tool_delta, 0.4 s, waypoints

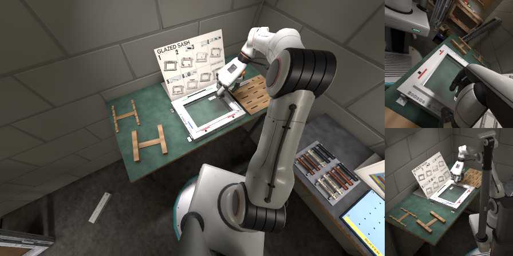R 203 613 561, 9 99 6, -87 11 -49, 31, tips 22 29 161, 23 100 158, 9 62 105, -14 57 94, -30 56 84. Base. Camera 698, 0 87 48, 100 0 0

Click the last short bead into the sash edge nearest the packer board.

R500500500500500500491t501506494i500495499m500499501r500500500l500500500 B500500500
